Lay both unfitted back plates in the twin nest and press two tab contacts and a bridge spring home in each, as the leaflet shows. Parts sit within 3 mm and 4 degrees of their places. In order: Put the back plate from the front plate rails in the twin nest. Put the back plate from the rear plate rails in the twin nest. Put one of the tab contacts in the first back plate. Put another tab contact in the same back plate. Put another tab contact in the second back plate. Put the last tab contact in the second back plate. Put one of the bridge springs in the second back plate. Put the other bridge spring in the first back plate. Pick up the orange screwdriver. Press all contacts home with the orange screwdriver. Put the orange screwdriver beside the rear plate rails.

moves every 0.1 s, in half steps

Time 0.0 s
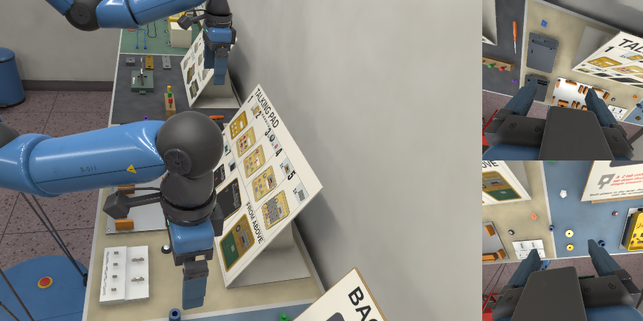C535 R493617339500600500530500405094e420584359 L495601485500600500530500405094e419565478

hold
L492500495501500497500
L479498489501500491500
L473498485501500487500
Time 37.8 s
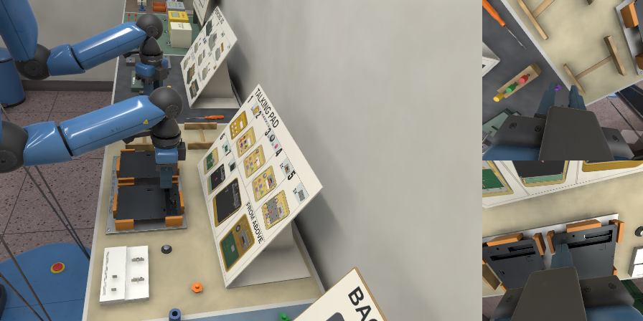C535 R471656434500600500521500402000e403606394 L449643520503600501445503416028e375608493

hold
R501502502
R500504504
R500504504
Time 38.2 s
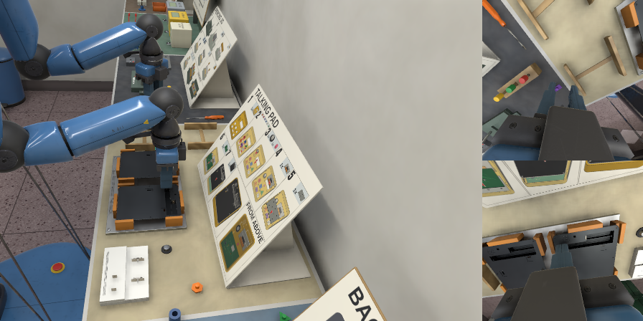C535 R471657435500600500522500402000e403606394 L449643520503600501445503416028e375608493

R501504502
R500506500
R499506498
hold
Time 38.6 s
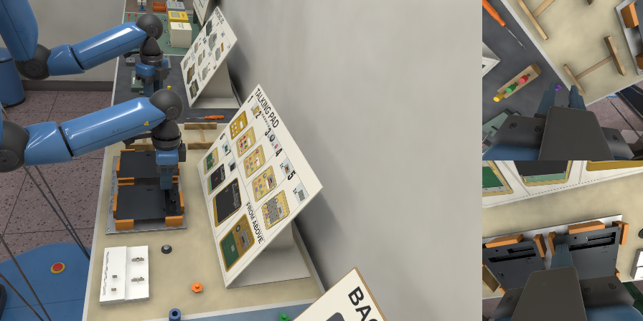C535 R471658435500600500522500402000e403606394 L449643520503600501445503416028e375608493

R500500500
hold
hold
R500500500500500500510
R500500500500500500508
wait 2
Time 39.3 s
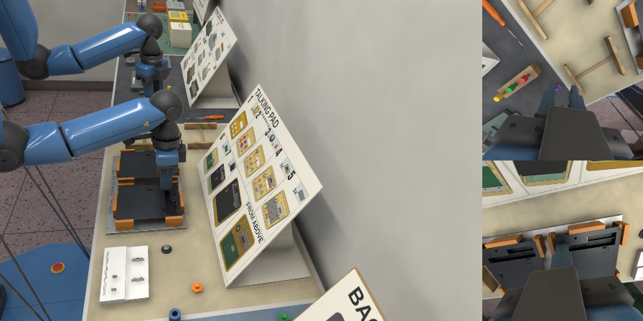C535 R471658435500600500522500402003e403606394 L449643520503600501445503416028e375608493

hold
hold
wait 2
R499484498
R497470493
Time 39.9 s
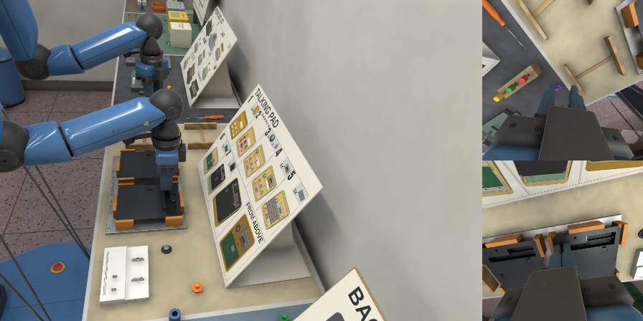C535 R471657435500600500522500402006e403606394 L449643520503600501445503416028e375608493

R493474464
R485486433
R480494414
R478498404
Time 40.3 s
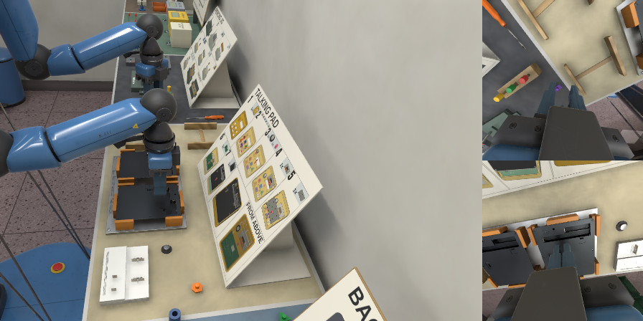C535 R469653424500600500522500402006e397608388 L449643520503600501445503416028e375608493

R477502402
R478502404
R479500405
R478500404498502501500
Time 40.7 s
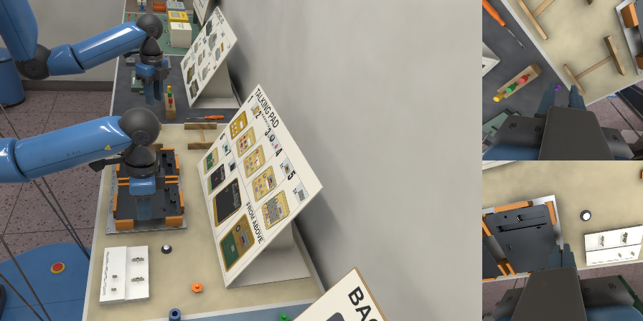C535 R463653400500600501522501402006e387609383 L449643520503600501445503416028e375608493

R480502403
R480502403
R480500405
R480502409
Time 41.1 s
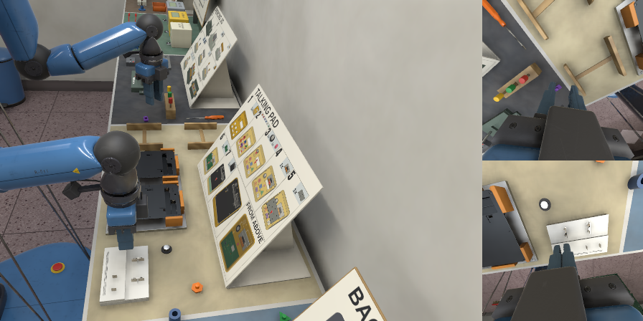C535 R459653379500600501521501402006e380609383 L449643520503600501445503416028e375608493

R484508431
R489516455
R495522476
R498524490
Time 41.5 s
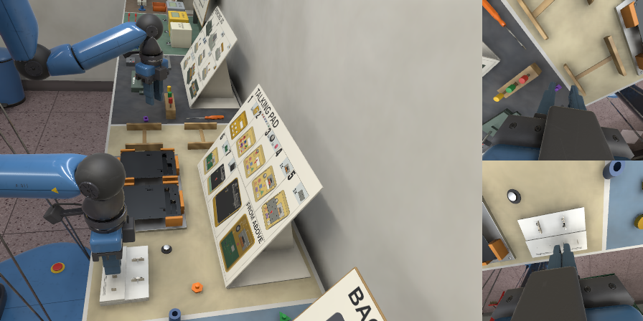C535 R456657368500600500521500402006e379608384 L449643520503600501445503416028e375608493

R501516497
hold
hold
hold
R500502500
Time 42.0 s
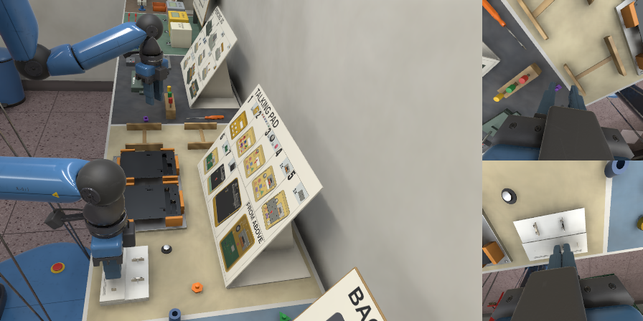C535 R456659368500600500521500402006e378608384 L449643520503600501445503416028e375608493

R500506500
R500508500
R500508500
hold
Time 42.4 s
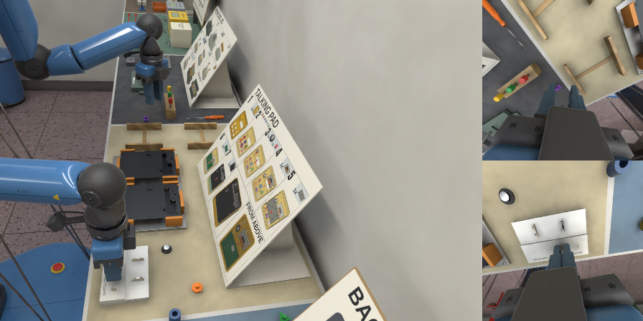C535 R456661368500600500521500402006e378608384 L449643520503600501445503416028e375608493

hold
R500500500502500499494
hold
hold
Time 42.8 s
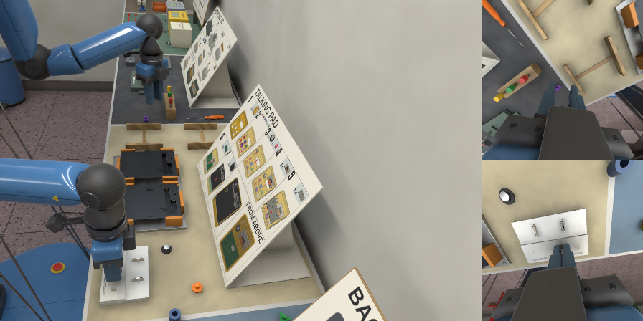C535 R456661368500600501521501402006e378608384 L449643520503600501445503416028e375608493

hold
hold
hold
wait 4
R500484500
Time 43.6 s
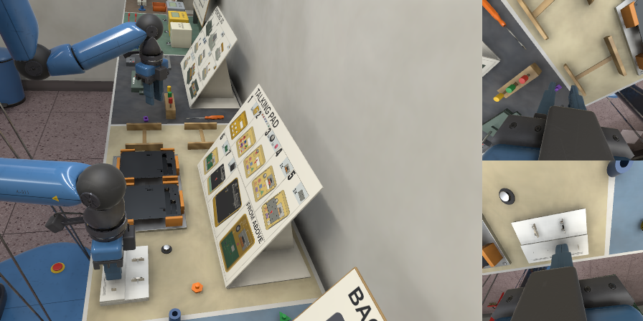C535 R456660368500600501521501402000e378608384 L449643520503600501445503416028e375608493

R500470504
R502462523
R506462545
R511474573
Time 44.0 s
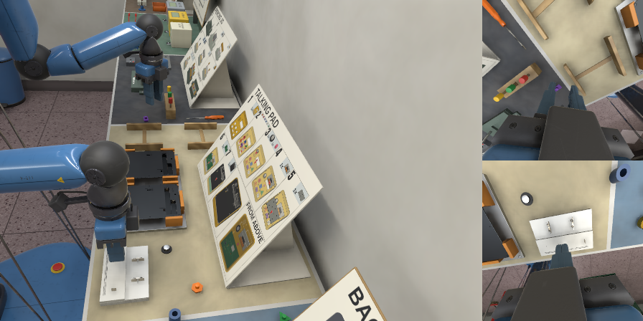C535 R457652375500600500521500402000e379609383 L449643520503600501445503416028e375608493

R514492597
R513500606500500500500
R513500606
R515500606
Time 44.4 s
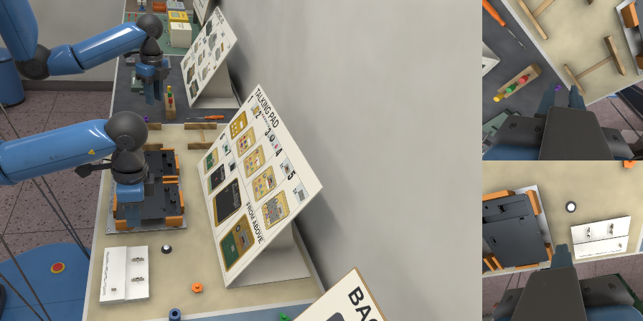C535 R460652398500600499521499402000e383609382 L449643520503600501445503416028e375608493

R516500608
R516500608
R514500608
R516500608
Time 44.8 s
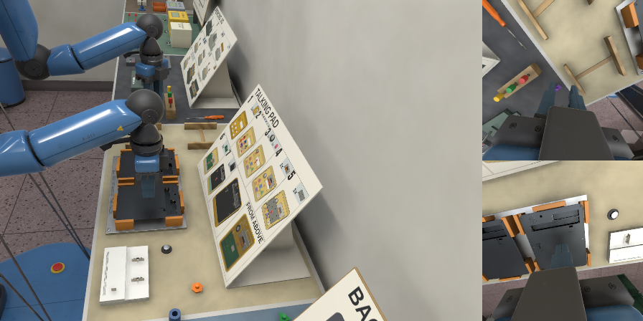C535 R464652422500600499521499402000e392608386 L449643520503600501445503416028e375608493

R516500608
R515500606
R515500606
R515500606502502499500
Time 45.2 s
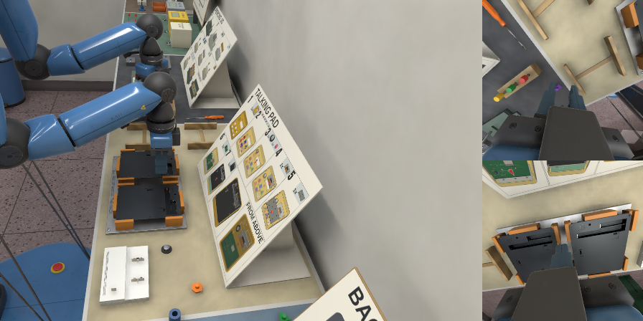C535 R467652445500600499520499402000e403606396 L449643520503600501445503416028e375608493

R515500599
R511504577
R507510551
R506518526
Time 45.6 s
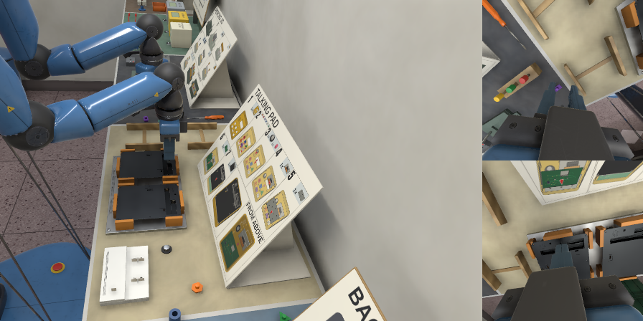C535 R469654460500600500520500402000e410602406 L449643520503600501445503416028e375608493

R503522507
R500514500
hold
hold
hold
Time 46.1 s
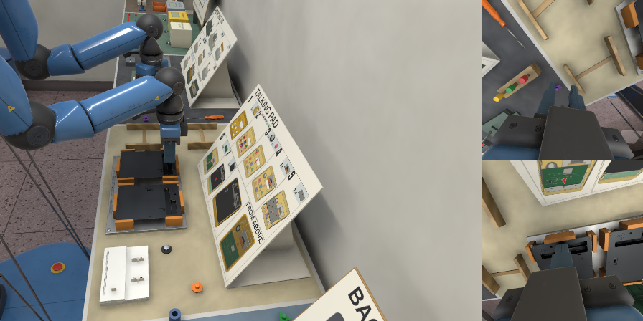C535 R470656461500600500520500402000e411601407 L449643520503600501445503416028e375608493

R499502503
R497506503
R497506503500498500500
R499506503
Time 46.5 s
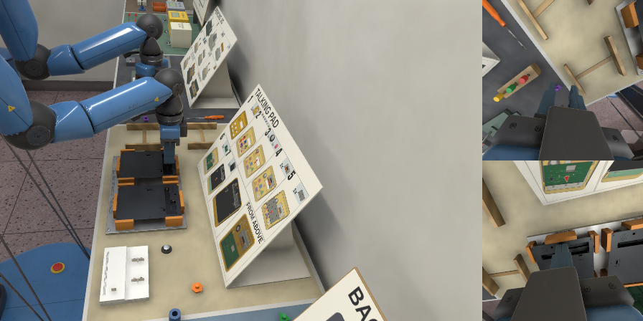C535 R469658461500600500521500402000e411601407 L449643520503600501445503416028e375608493

R501506502
R500504500
R500502500
hold
hold
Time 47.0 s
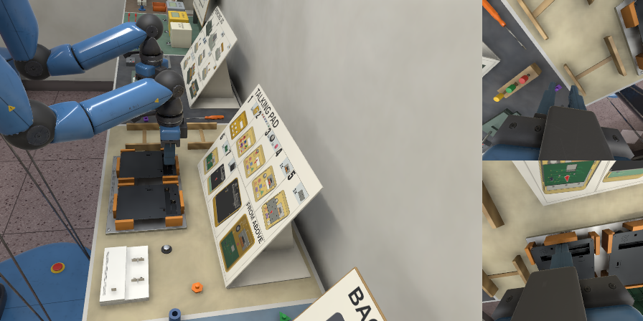C535 R469658461500600500521500402000e411601407 L449643520503600501445503416028e375608493

hold
R498500501500500500510
R498500501500500500508
hold
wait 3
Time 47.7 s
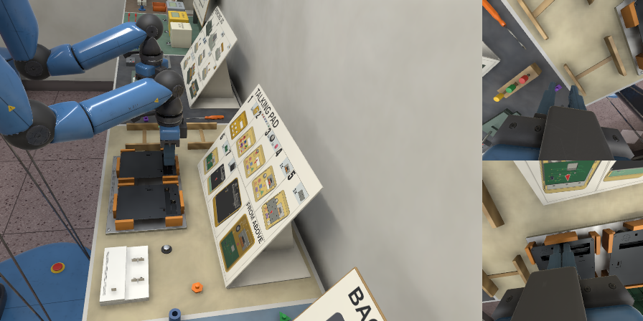C535 R469658461500600500521500402006e410601407 L449643520503600501445503416028e375608493

hold
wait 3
R500482496
R499468487
R494474455
